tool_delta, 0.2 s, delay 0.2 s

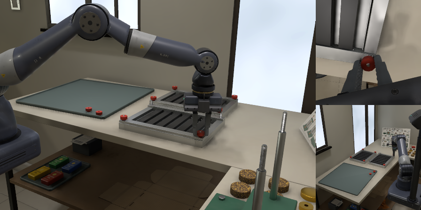R 140 395 952, 0 100 0, 100 0 -2, 24. Base. Camera 445, 0 31 95, 100 -1 0

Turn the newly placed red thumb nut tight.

R500501500500499605492 B500500500
